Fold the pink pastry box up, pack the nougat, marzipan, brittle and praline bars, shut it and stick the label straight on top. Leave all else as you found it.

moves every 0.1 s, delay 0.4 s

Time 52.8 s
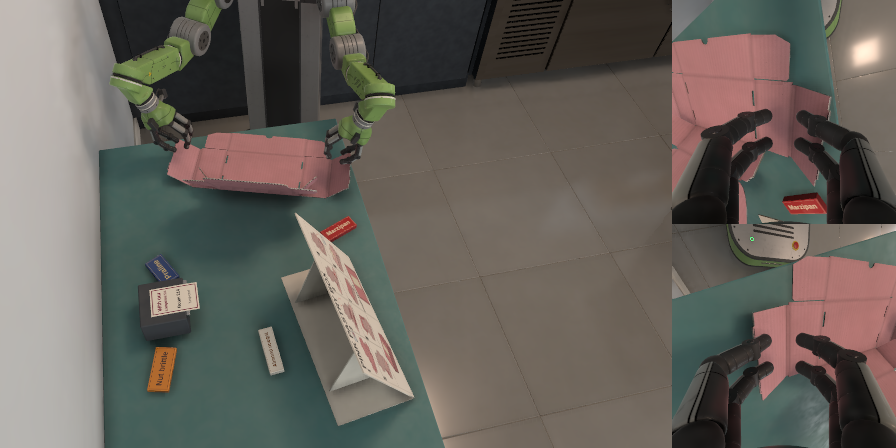C553 R400835574541591498591459494026t518479647i518521647m482521647r482479647e404795645 L515834567459591503591541494026t518521646i518479646m482479646r482521647e521797637

R500499501
R500498502
hold
hold
L500500500
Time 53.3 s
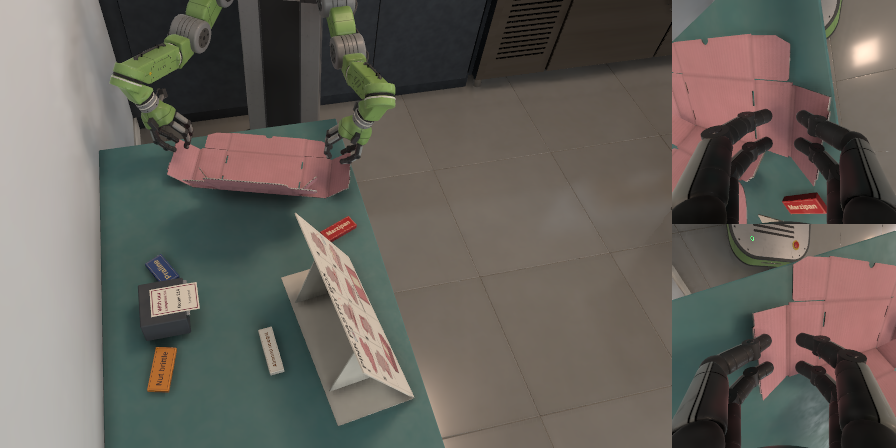C553 R400835574541591498591459494026t518479647i518521647m482521647r482479647e404793645 L515834567459591503591541494026t518521646i518479646m482479646r482521647e521797637

Re501491501 Le498480505
hold
hold
B496501499
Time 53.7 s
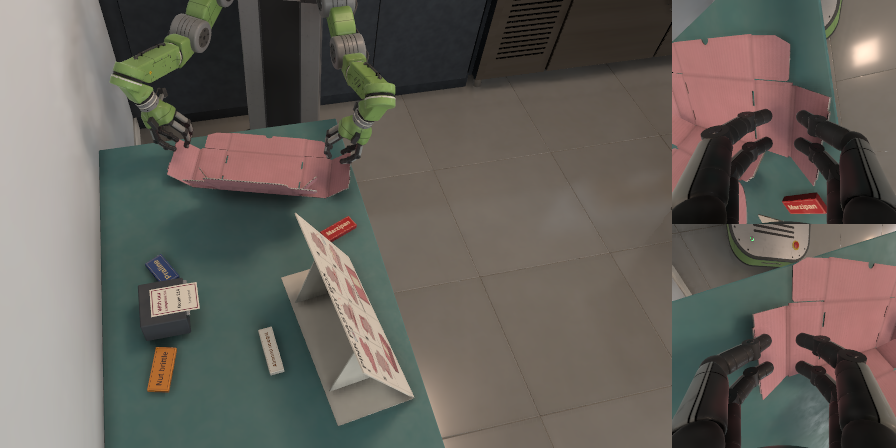C553 R400834574541591498591459494026t518479647i518521647m482521647r482479647e404793645 L515834567459591503591541494026t518521646i518479646m482479646r482521647e521797637

B484505498
B469509496
B461512494
B462511494
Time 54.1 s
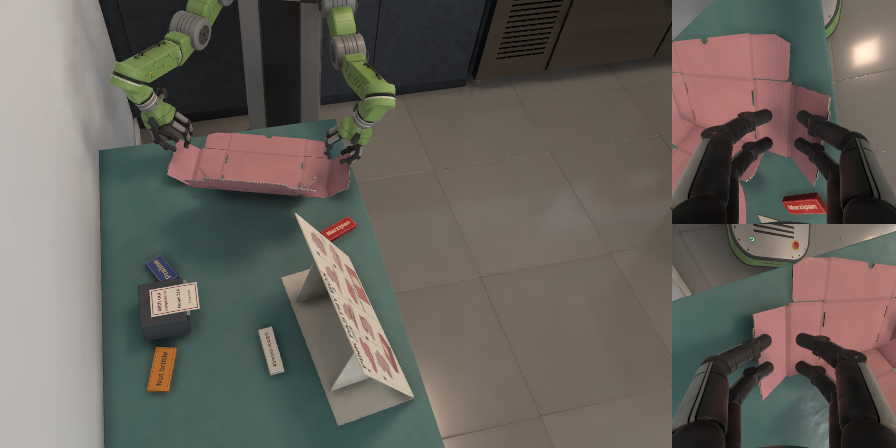C553 R400835574541591498591459494026t518479647i518521647m482521647r482479647e404790646 L515834567459591503591541494026t518521646i518479646m482479646r482521647e521797637

B473508496
L499501496
hold
hold
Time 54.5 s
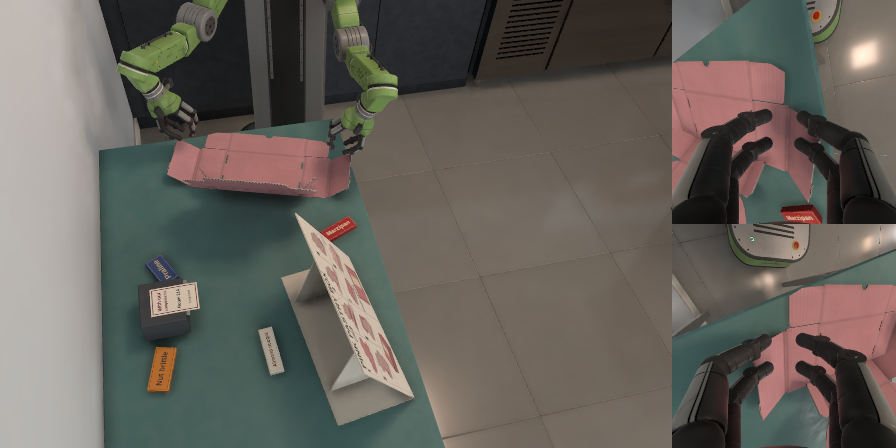C553 R403834588541591497591459493026t518479647i518521647m482521647r482479647e408790658 L518834580459591504591541493026t518521646i518479646m482479646r482521647e524797647

hold
hold
hold
hold
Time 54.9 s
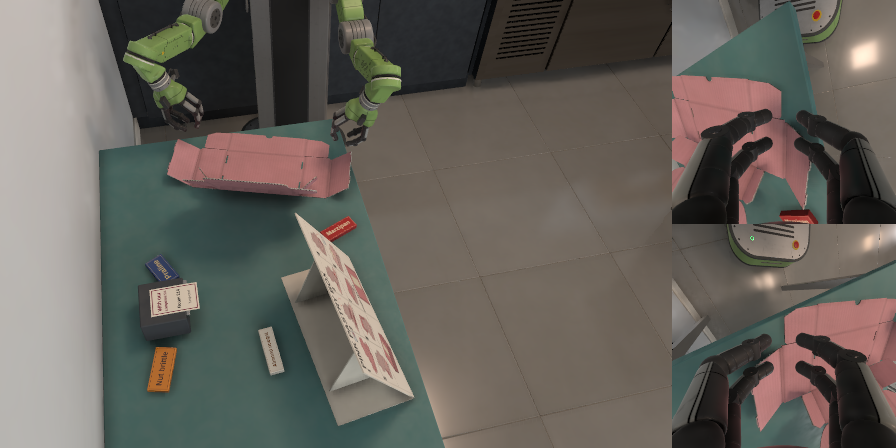C553 R405835593541591497591459493026t518479647i518521647m482521647r482479647e410790664 L519834584459591504591541493026t518521646i518479646m482479646r482521647e527797653

hold
hold
hold
R510514502t500504500i500496500m500496500r500504500e500499500 L490514505t500497500i500504500m500503500r500496500e495510507
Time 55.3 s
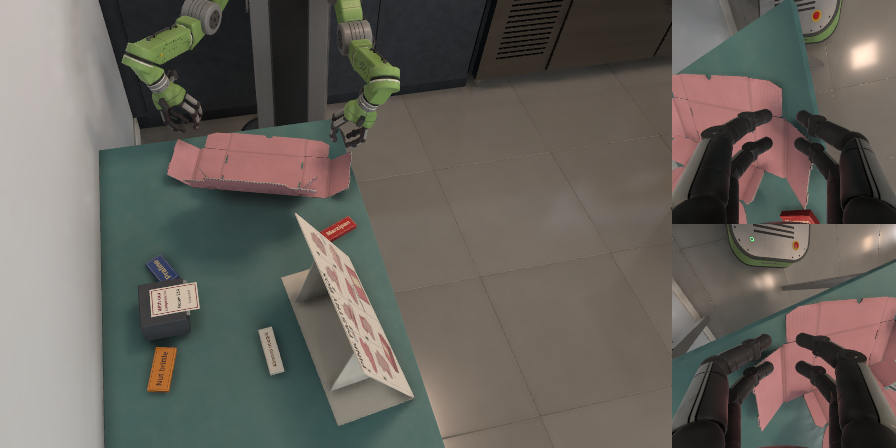C553 R405834593541591497591459493026t518479647i518521647m482521647r482479647e410790664 L519834584459591504591541492026t518521646i518479646m482479646r482521647e526797653

R520527504t500505500i500495500m500495500r500505500e504499504 L481527509499499500500t500496500i500505500m500504500r500494500e491517514
R521530504499499501500t500505500i500495500m500495500r500505500 L480530509t500496500m500504500
R517525502t500501500i500498500m500498500r500502500 L484526506499499500500t500496500i500504500m500504500
R512521501t500506498i500490497m500491497r500509497 L488522503t500497499i500504499m500504499r500495498
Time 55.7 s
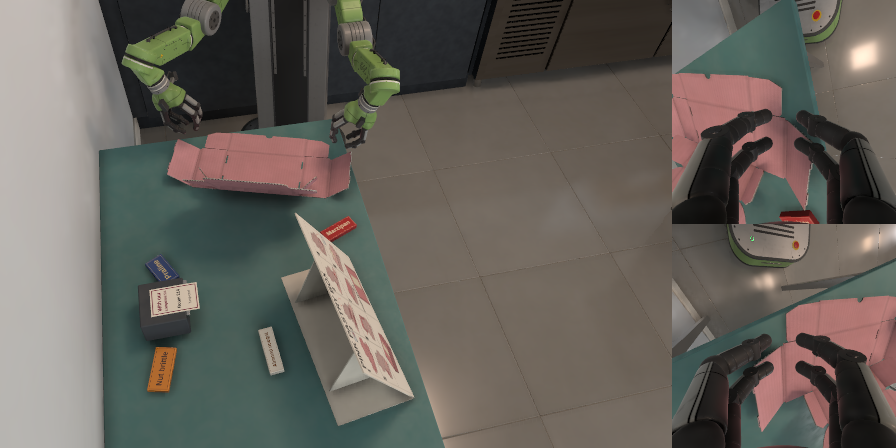C553 R405835592541591497591459492026t518479647i518521647m482521647r482479647e410790664 L518835583459591504591541493026t518521646i518479646m482479646r482521647e527797653

R507516500t500501500i500498500m500498500r500502500 L492516501t500491497i500513495m500513495r500486494
R505508500t500504499i500494498m500494498r500506498 L495508501t500499500i500501500m500501500r500498500
R504502502t500498501i500503501m500502501r500497501 L496502501t500497500i500507498m500507498r500493498
R505502502500500499500t500496502m500502501r500497501 L496500501500500501500t500506503i500494503m500495503r500508503
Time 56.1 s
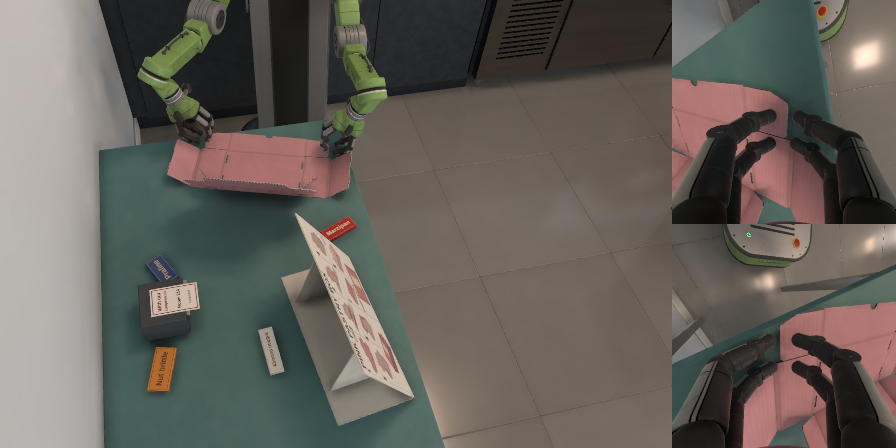C553 R413848593541591498591459494016t518484647i518516647m482516647r482484647e413793667 L510848587459591503591541493016t518516646i518484647m482483646r482515647e524805658

R505501501t500495502 L496501501t500506503r500507502
R505502501500500498500t500495503 L495501501500500501500t500507503r500507502
R505503501500500496500t500496502r500499501 L495502501500500503500t500507503r500506502
R503503501500500488500t500496502 L498503501501500512500r500505502
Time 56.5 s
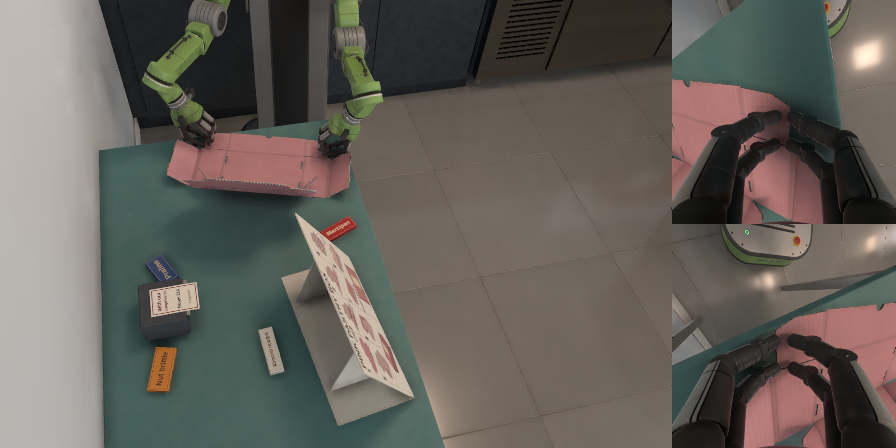C553 R415850593540591497591460494007t518489645i518512646m482512645r482487645e414795668 L508850586459591503591541493003t518509644i518491645m482490644r482509645e523807659

R501503501500500480500r500501501 L501503501501500520500t500505502
R501500501500501483500r500503500 L500500501501500517500
R504497501500500491500 L498497501501500509500t500504502r500501502
R507495501500500499500r500505500 L495495501500500501500
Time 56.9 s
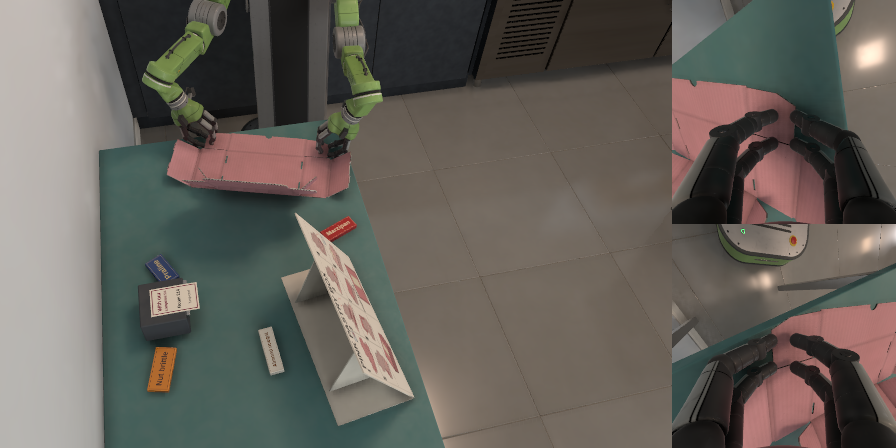C553 R416849593544590497589456494013t518485647i518514646m482514646r482483647e414794667 L507849587456590503589544493013t518514646i518486647m482486647r482516646e523807659

R508493501500500505500t500501500r500507499 L493493502500500494500r500497501
R509491502500499511500t500503500r500510498 L491491503500501489500t500499500r500494499
R511489502501499516500t500505499r500513497 L490490502499501485500t500496499r500490498
R514489501501500520500r500514496 L487489502499500480500t500494498r500487496
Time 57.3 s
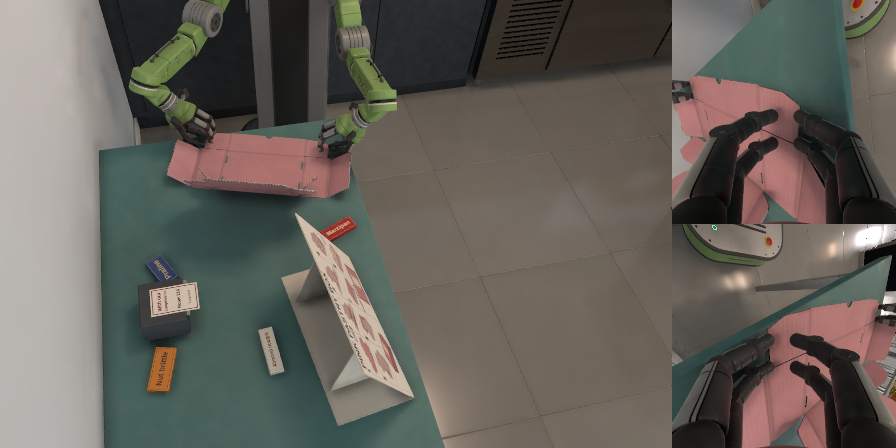C553 R416848593559580496580441494016t518482648i518515646m482514646r482479648e410793666 L507848586440580504580560494017t518518648i518486647m482486647r482520648e526806658

R516489500501500523500t500507498r500516495 L484488502499500477500t500492498r500485496
R518489500501500524500t500508497r500517494 L482488501499500476500t500491497r500483495
R516489500501500525500t500503498r500507497 L485489501499500475500t500497499r500491497
R515491500501500525500r500496501e508498498 L485490501499500475500r500501500e484486495
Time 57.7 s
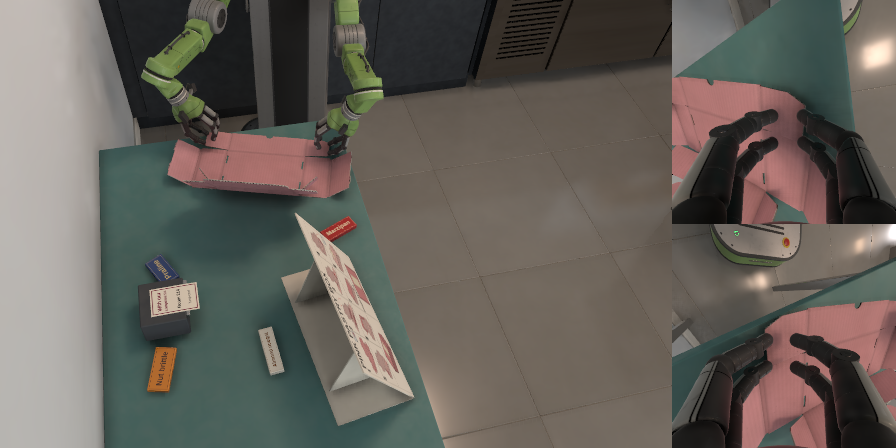C553 R418844593541591497591458493018t518481649i518515646m482514646r482478649e414792668 L505845587458591503590542493020t518521649i518486647m482486647r482525650e523805659

R513491500501500523500t500498500r500493502e514516489 L487491501499500477500t500501500r500504501e485481496
R501487501500500510500r500494502e506515492 L499488501499501489500r500504501e494484499
R487486501500500495500e500506497 L513486501500501505500e506487502
R478495502500499478500e494501498 L522494501501500523500e517492505
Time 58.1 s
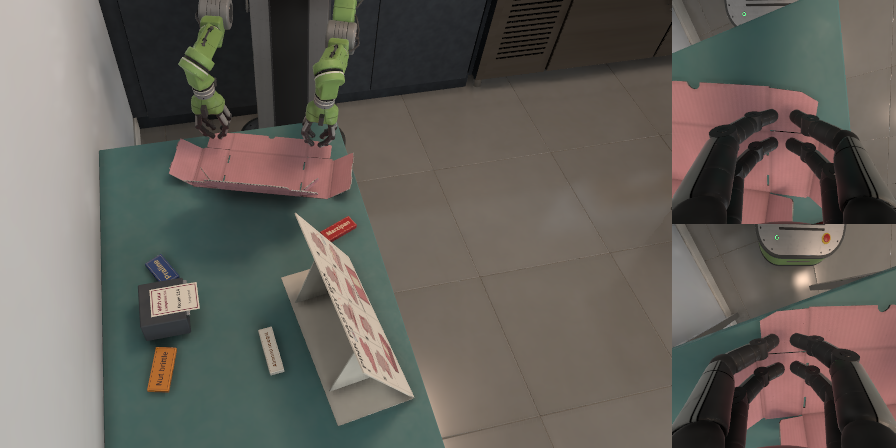C553 R424840592505600500600495492011t518487646i518515646m482514647r482492644e420790669 L500840587494600500600506493012t518513647i518485647m482486647r482510645e517802660

R476508503499499465500 L525508501502500535500
R475516502498500459500 L525516500502500541500
R477520501498500459500 L522520499502500541500
R485524500498500464500 L515524499501499536500
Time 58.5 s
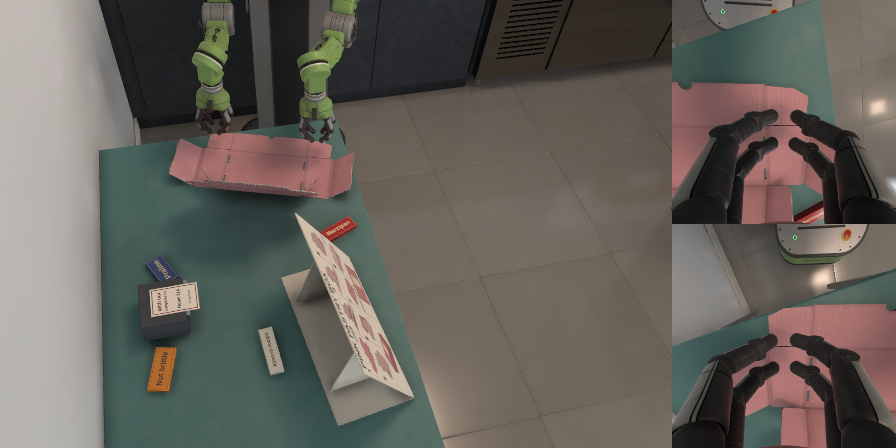C553 R422836592499600500600501493013t518486646i518515646m482514647r482486646e422794666 L501835587501600500600499492013t518514647i518485647m482486647r482514646e514795659

R494525501499501471500 L506526500500499529500
R507516501499501481500 L493516502500500519500
R518504502498501490500 L483504503499499510500
R518497505495505498500 L482497506496495502500
